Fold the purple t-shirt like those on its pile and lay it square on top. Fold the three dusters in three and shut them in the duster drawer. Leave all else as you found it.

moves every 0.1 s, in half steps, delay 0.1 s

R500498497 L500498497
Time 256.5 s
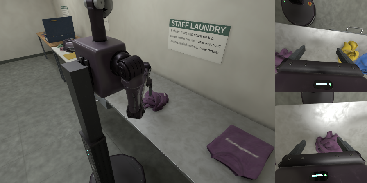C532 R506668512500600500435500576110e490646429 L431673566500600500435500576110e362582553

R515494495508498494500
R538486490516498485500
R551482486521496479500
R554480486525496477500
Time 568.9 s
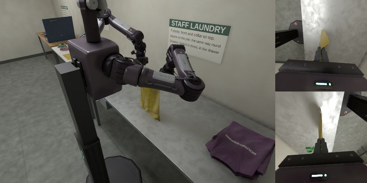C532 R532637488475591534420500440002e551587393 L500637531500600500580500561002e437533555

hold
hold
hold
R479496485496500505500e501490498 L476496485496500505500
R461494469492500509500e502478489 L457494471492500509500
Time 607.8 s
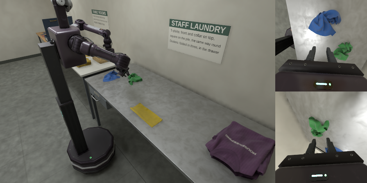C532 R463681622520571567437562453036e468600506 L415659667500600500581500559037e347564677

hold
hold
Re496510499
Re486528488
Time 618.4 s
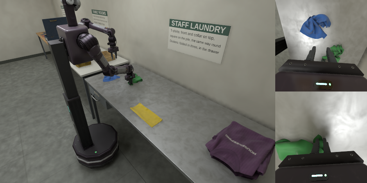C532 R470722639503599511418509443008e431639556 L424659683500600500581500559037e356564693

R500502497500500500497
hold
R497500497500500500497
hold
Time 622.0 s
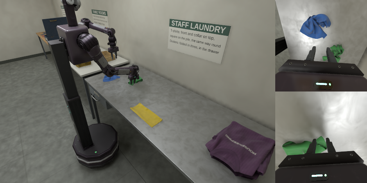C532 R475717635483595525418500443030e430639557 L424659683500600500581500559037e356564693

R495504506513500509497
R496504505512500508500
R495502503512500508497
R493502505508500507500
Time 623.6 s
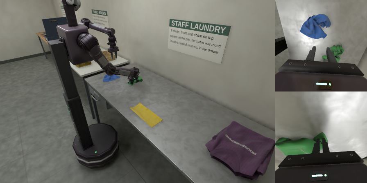C532 R471720641474589538418500443008e431637560 L424659683500600500581500559037e356564693

R498500496
R497502497
R496502499500500500503
R497502500500500500503
R498502499500500500503
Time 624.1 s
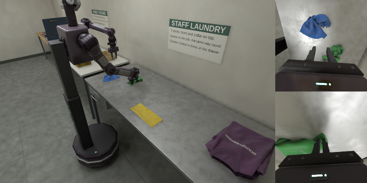C532 R471720642474589538418500443008e431637560 L424659683500600500581500559037e356564693

R498500499500500500503
R500498497503500500497
R500498497503500500497
R500498497500500500500
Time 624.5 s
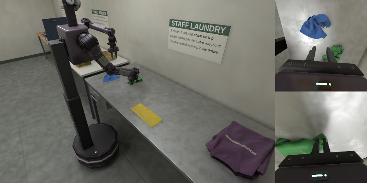C532 R471721642474589538418500443011e432637560 L424659683500600500581500559037e356564693

hold
hold
hold
hold
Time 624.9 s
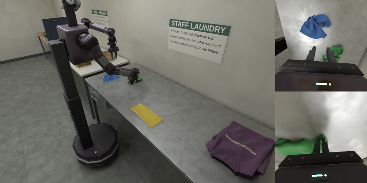C532 R471721642474589538418500443006e432637561 L424659683500600500581500559037e356564693

R498498496
R497500497
hold
R498500499
hold
R497502497
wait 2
R502502489500504500500
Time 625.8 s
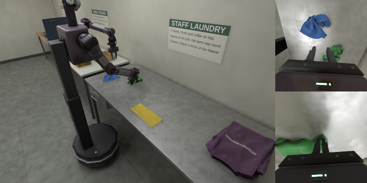C532 R471721642474589538418500443006e432636561 L424659683500600500581500559037e356564693

R509502471500510500500
R515506458498514499500
R517512456497516500500
R515516458499516502500
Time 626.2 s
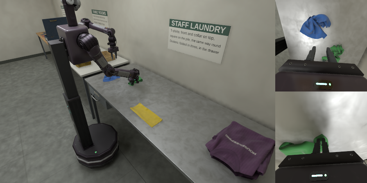C532 R474721636478589540413501451006e429640556 L424659683500600500581500559037e356564693

R515518455499516502500
R512522449496516502500
R503524447494518500500
R496524444494520500500
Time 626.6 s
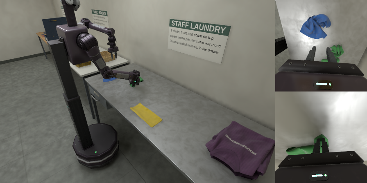C532 R477721630482589543409501460006e426642553 L424659683500600500581500559037e356564693

R491526442493520502500
R489526443493518502500
R489528443493518502500
R490528441493520502500
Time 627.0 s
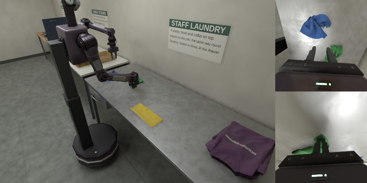C532 R477721620489589544404502473006e418645546 L424659683500600500581500559037e357564693

R490528441493520502500
R486528440495520503500
R480530438493520505500
R475530437493520505500
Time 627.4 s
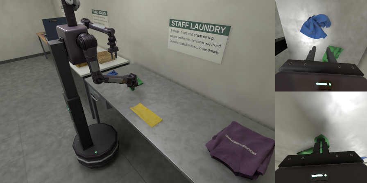C532 R476721610496590544401502487006e410647541 L424659683500600500581500559037e357564693

R473532437493520505500
R471532436493520505500
R470532434493520505500
R471532436493520505500
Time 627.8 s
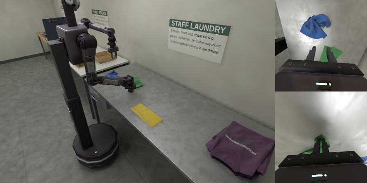C532 R472721600502590544400502502006e400647535 L424659683500600500581500559037e357564693

R471534436493520505500
R471534436493520505500
R467534437493516505500
R466534439495514506500
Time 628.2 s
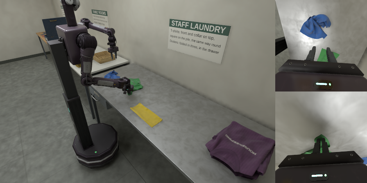C532 R468721589508590542401502516006e390645530 L424659683500600500581500559037e357564693

R466534439495516506500
R464534440495516506500
R463534439495514506500e470486464
R464534440495514506500
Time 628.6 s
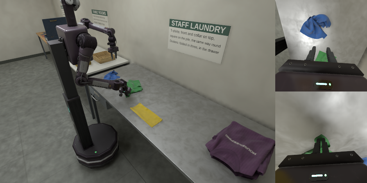C532 R463721579513590542403502526006e381642526 L424659683500600500581500559037e357564693

R464534437495514506500e473484464
R464534440495516506500
R466534439495516506500e475482468
R463534439495514506500
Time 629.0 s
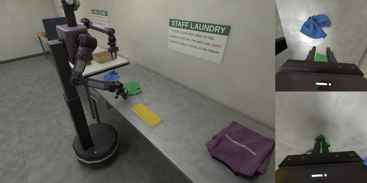C532 R458721570517590540407501536006e374639520 L424659683500600500581500559037e357564693

R460534436493512505500e476480469
R457536437495510506500
R455536435495510506500
R457536434493512508500
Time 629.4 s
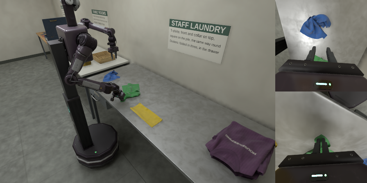C532 R452721560520590539410501543006e368634514 L424659683500600500581500559037e357564693

R457536434493510508500e480478480
R462536446495508506500
R473536464
hold
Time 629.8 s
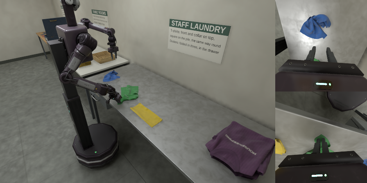C532 R446721551523590538413501548006e362628510 L424659683500600500581500559037e357564693

hold
R487536484
Re514504481
Re527500447
Re540496426
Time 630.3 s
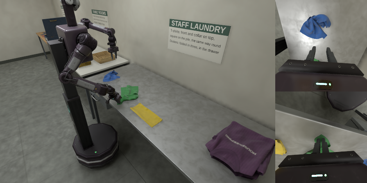C532 R446721551522590538413501549006e362627508 L424659683500600500581500559037e357564693

Re548492423
Re555490426
Re563490430
Re568490437
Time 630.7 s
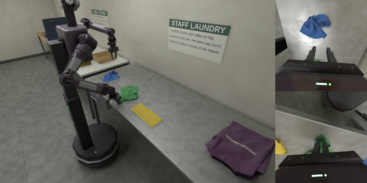C532 R446721551522590538413501549006e370624491 L424659683500600500581500559037e357564693

Re572490444
Re576490449
Re580490456
Re584490464
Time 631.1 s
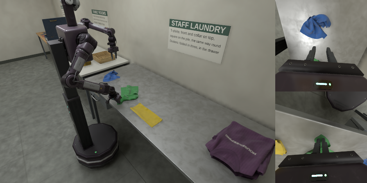C532 R446721551522590538413501549006e384620477 L424659683500600500581500559037e357564693

Re584490472
Re585492481
Re584492488
Re580494495
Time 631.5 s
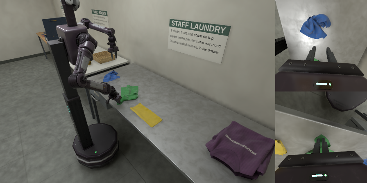C532 R446721551522590538413501549006e401615468 L424659683500600500581500559037e357564693

Re577496503
Re574498509
Re569500512
Re562502517
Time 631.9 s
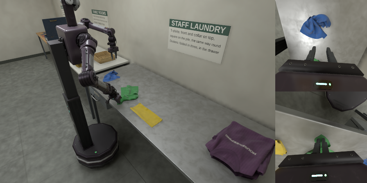C532 R446721551522590538413501549006e419610466 L424659683500600500581500559037e357564693

Re552504519
hold
hold
hold
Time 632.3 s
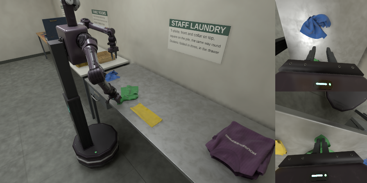C532 R446721551522590538413501549006e431607467 L424659683500600500581500559037e357564693

R486534483
R484524478
R484516476
R489510480
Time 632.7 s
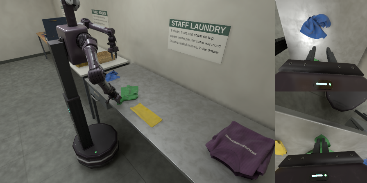C532 R445721550522590538413500549006e431606467 L424659683500600500581500559037e357564693

R492508485
hold
hold
R495506493
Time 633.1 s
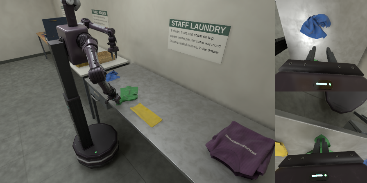C532 R444721548521591536413500549006e432605466 L424659683500600500581500559037e356564693

hold
hold
hold
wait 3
R492504488
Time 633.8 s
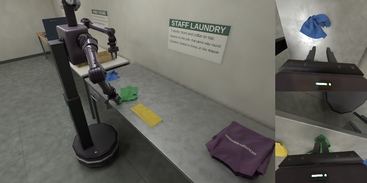C532 R444721548520591536413500549006e432605466 L424659683500600500581500559037e356564693

R487504481
R486504480
R486504480
R483504480
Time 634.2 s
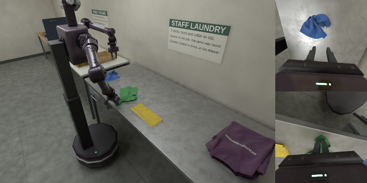C532 R442721545520591536413500549006e432603466 L424659683500600500581500559037e357564693

R483504480
R484504478
R486502480
R486502480
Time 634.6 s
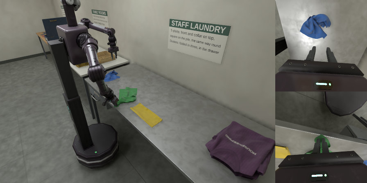C532 R439721541520591536413500549006e432601465 L424659683500600500581500559037e357564693

R486502483
R492502488
hold
hold
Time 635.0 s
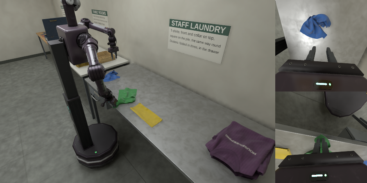C532 R437721538520591536413500549006e432600464 L424659683500600500581500559037e357564693

hold
R495488496500500500507
R494474492
R495466493
R494468495498498499534
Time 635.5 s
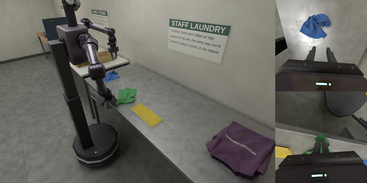C532 R437718537520591536413500549006e435595464 L424659683500600500581500559037e357564693

R495482493498490490500
R495496490499482480500
R494502489498476475500
R492502491497476473500
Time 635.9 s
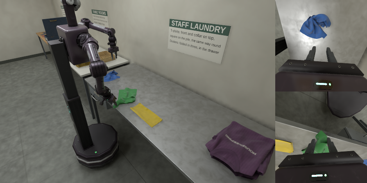C532 R436714536524590536410507542040e435594463 L425659683500600500581500559037e357564693

R494502492497476473500
R494502492498476475500
R494502492498476475500
R494502492498476475500
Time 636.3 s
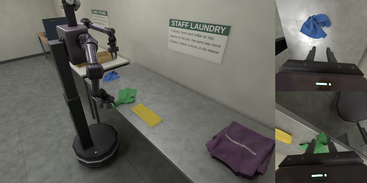C532 R435715534534585540407526525040e430597462 L424659683500600500581500559037e357564693

R494502492498476475500
R494502492498476475500
R494502492498476475500
R494502492498476475500
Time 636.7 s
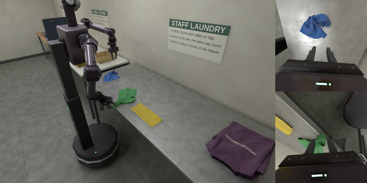C532 R434715533542579545410544507040e425600462 L424659683500600500581500559037e357564693

R492502493498476475500
R492502493498476475500
R492502493498476475500
R494500492497476473500
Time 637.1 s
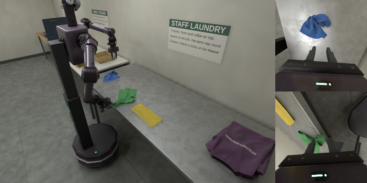C532 R433716531547571552421560490040e421603463 L424659683500600500581500559037e357564693

R492500493498476475500
R491502492498476475500
R492502491498476475500
R491502492497476476500
